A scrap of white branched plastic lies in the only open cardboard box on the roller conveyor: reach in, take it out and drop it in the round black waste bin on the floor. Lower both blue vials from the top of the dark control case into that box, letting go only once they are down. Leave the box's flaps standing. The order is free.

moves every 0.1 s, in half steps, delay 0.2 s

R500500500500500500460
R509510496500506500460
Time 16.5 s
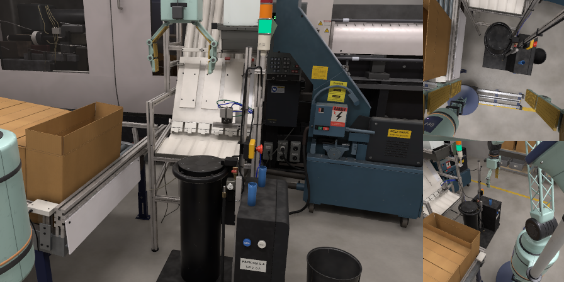C518 R476536549500600500598500482176e409374491

R526528491498514501460
R546548485498522504460
R559562480496530505460
R567570477496534505460
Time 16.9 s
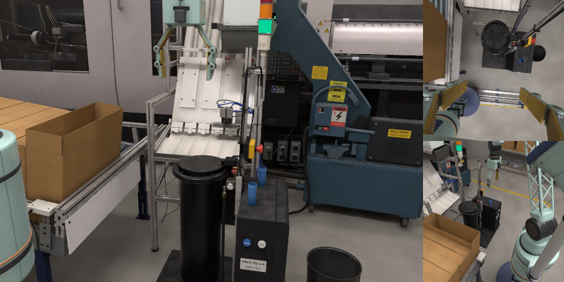C518 R481541548499600499596501473136e415377493

R568572479496536505460
R570572477497536502460
R570572477497534502473
R568570481497534502500
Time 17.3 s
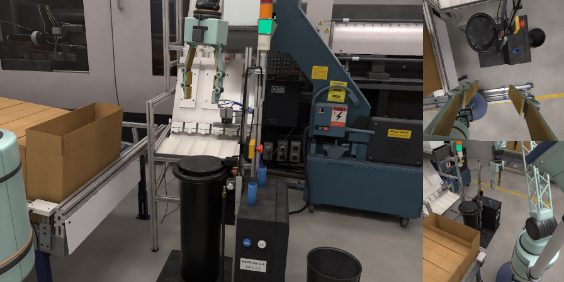C518 R496557543492600497585505448078e434389498

R568568486496536501500
R566568493496536501500
R563568499496536501500
R562566508498536501500
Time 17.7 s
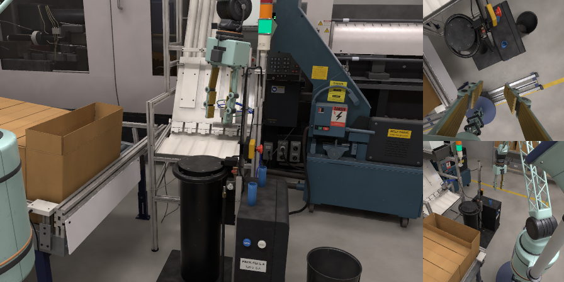C518 R510572540487599496568506427066e451403501

R562562515498536501500
R563562524498534501500
R561562530497534502500
R559562539496536501500
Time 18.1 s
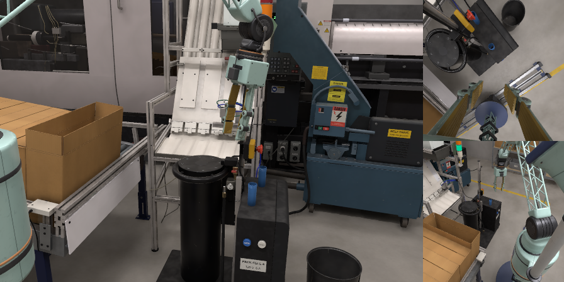C518 R524585543482598497546506411066e466419505

R557562546497536500500
R554558552498536501500
R555556554498536501500
R554556555498536501500
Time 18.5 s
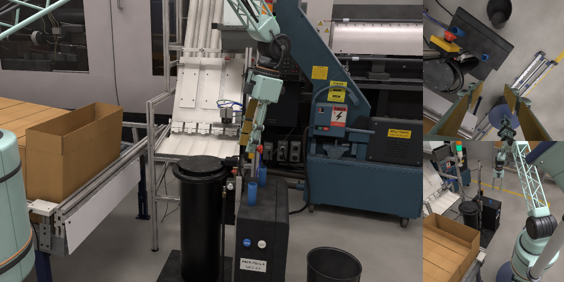C518 R536598552478597498520503402066e477438511

R549554556500536500500
R543552550500534500500
R532550541501534502500
R522562534503526500500
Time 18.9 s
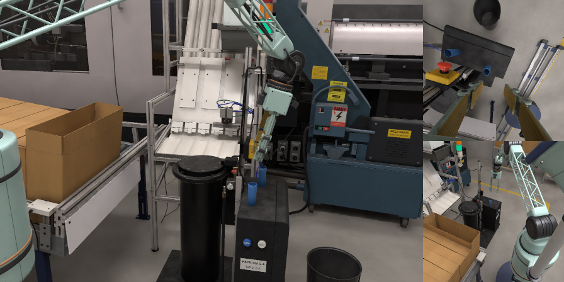C518 R547610563474597501494499400066e485458516

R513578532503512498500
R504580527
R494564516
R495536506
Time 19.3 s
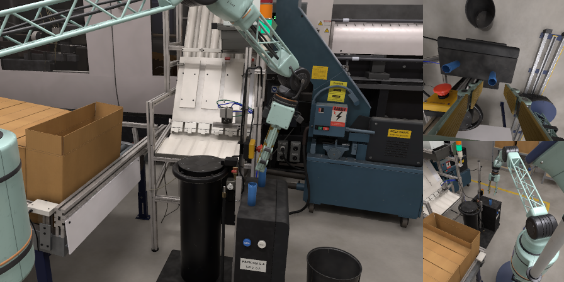C518 R550625569473596503482498402066e490474519

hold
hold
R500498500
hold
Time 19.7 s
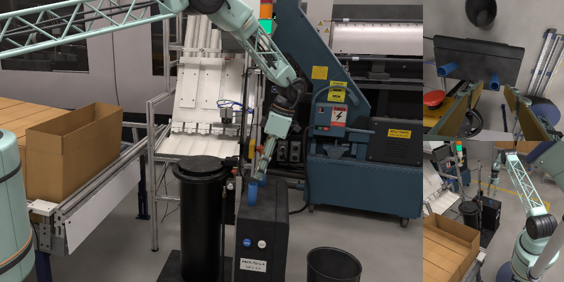C518 R549630570474596505482500402066e490476520

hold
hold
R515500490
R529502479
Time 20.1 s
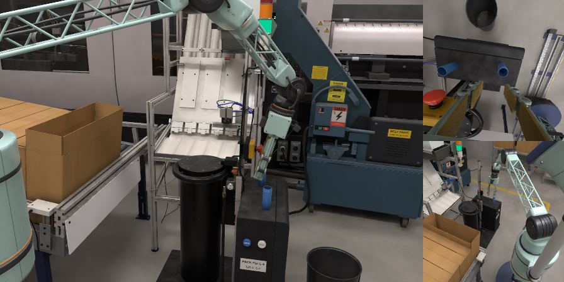C518 R549630570474597505482500402066e490475520

R541502468
R545502466
R542502470
R531502478
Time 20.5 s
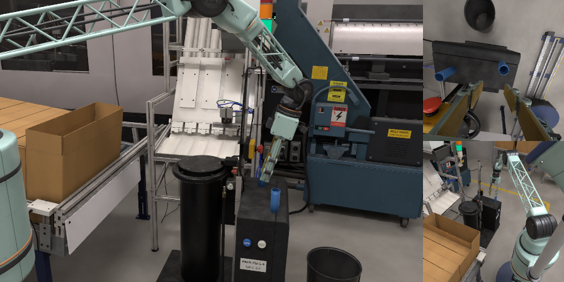C518 R557630564474596505482500402066e494480516

R515502490
hold
hold
hold
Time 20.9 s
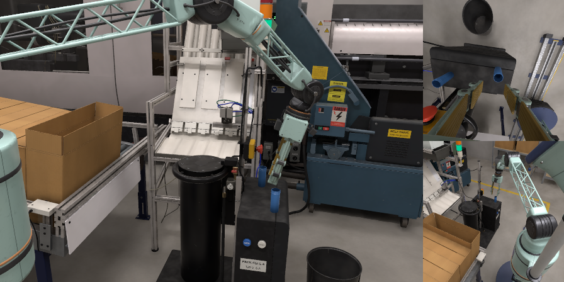C518 R561631561474596505482500402066e496483513

R515506490
R528516480
R528534478
R518546484
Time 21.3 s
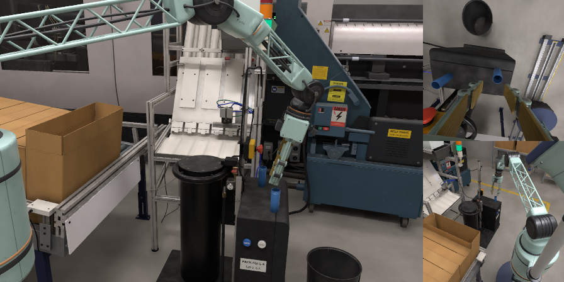C518 R564632559474597504482500402066e497485512

R503556493
R490556500
R487548502
R490536503
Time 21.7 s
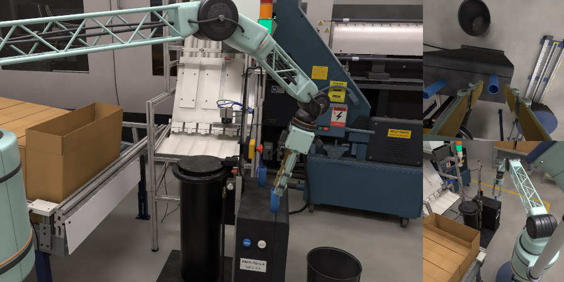C518 R565643557473596505482500402066e499495511

R494520502
hold
hold
hold
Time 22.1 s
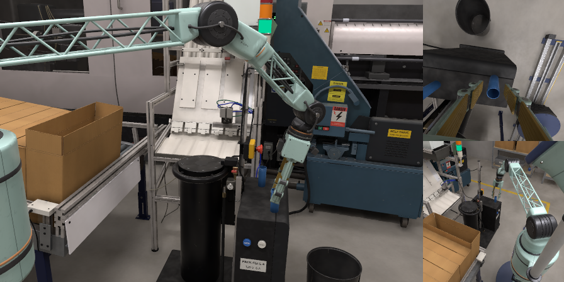C518 R564648557474596505482500402066e499497512

R500500500500500500460
R500500500500500500460
R500500500500500500460
R500500500500500500460
R500500500500500500460
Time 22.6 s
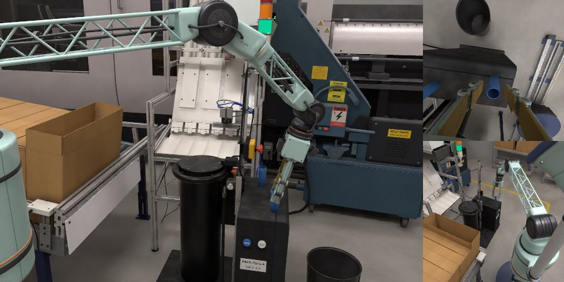C518 R564648557474597505482500402058e499497512

R500500500500500500463
hold
hold
R500496500
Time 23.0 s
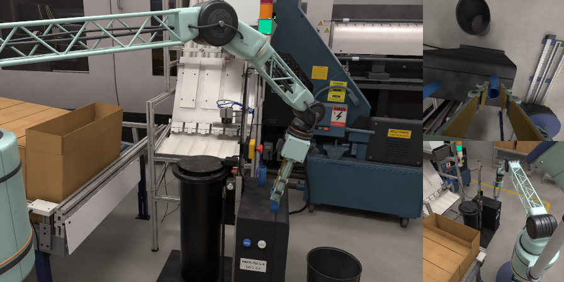C518 R564648557474597505482500402031e499497512

R504474499
R506448498
R503418498
R496402501
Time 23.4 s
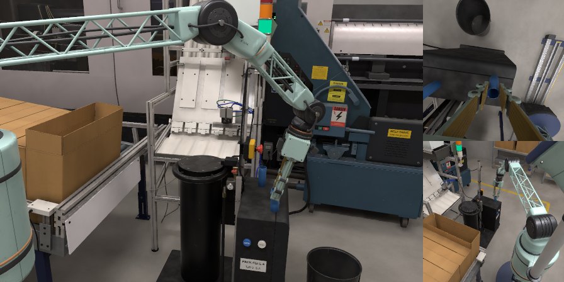C518 R564645557475597505482500402031e499493512

R478396503
R457402508497498502500
R435418512498486504500
R416434513499476506500
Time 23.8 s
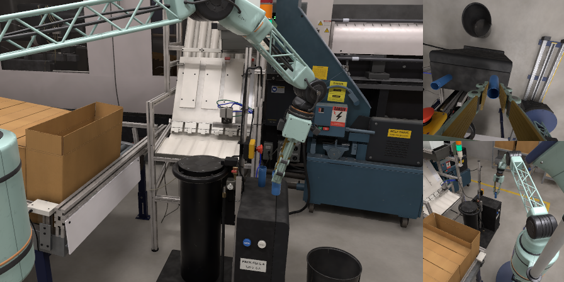C518 R562624557476597506482501402031e494472511

R404452514499474506500
R398460516499476506500
R397466517499478506500
R395468518500480507500
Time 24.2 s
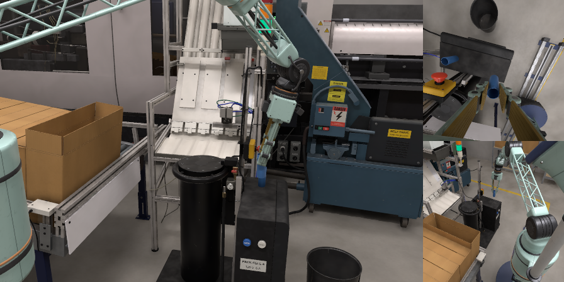C518 R543611560475597502497502400031e483452515

R395470518500480507500
R395468518499480506500
R395468518501480504500
R395468518501478504500
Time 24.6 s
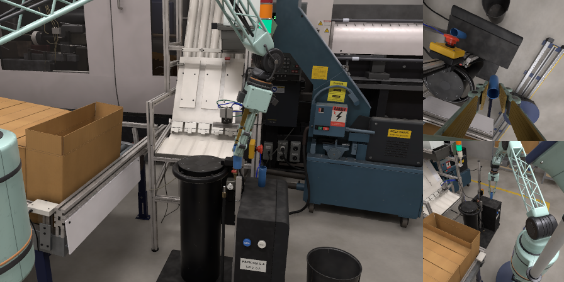C518 R521604564474597500512503401031e471437520

R395470518499478506500
R395468518499478506500
R396468520500474507500
R396468520500472507500
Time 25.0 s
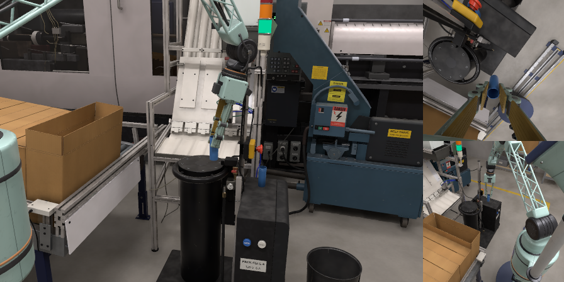C518 R498598568474597496528504404031e458424525

R396470520500472507500
R396470520500472507500
R395470521502470506500
R395468521502470506500
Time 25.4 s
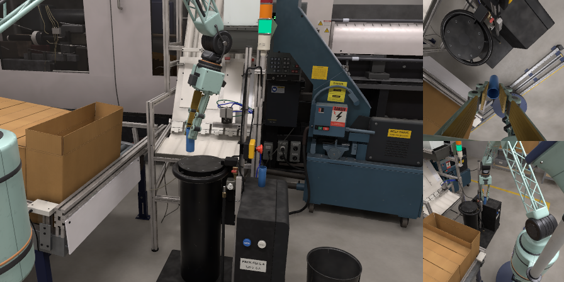C518 R476591571474596492546505412031e444415529

R395468521499470506500
R396468522499470506500
R396470522500472507500
R396468520502472506500
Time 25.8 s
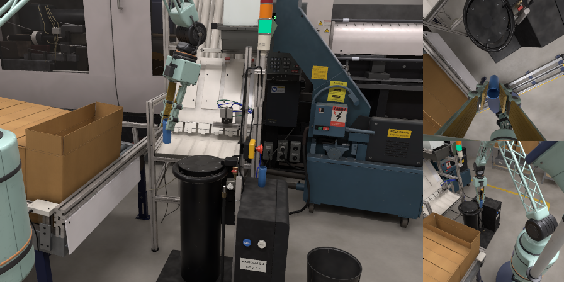C518 R454584576475596487565507424031e428407534

R397470521502474506500
R395470521502476506500
R396470522502476506500
R396470522501476504500
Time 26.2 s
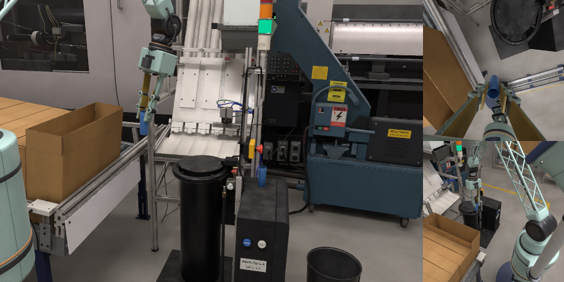C518 R432577580477596483579508439031e412400536

R396470522501478504500
R395470521502480506500
R396470520502480506500
R396472522502478506500
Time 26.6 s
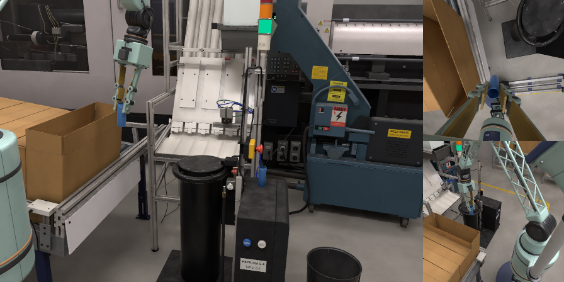C518 R409571585480596480588509454031e396394538

R396472522502478506500
R396472522502480506500
R400470522502482506500
R406474520501482504500
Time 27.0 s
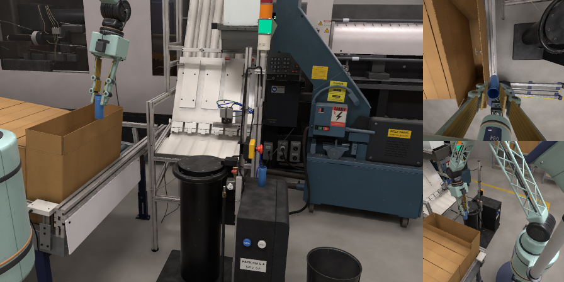C518 R387564589482596478594511469031e380390538

R423480516501484504500
R445486512501490504500
R473492507
R492498503501500504500
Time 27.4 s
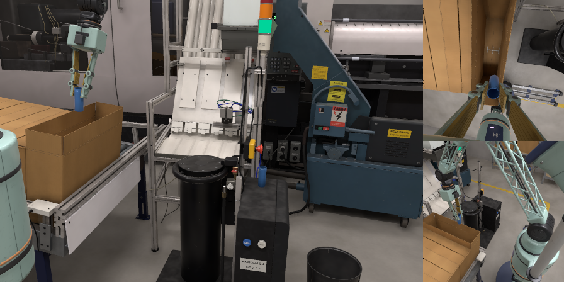C518 R369559592485596477598511482031e369387537

hold
hold
R496526501
R488554501
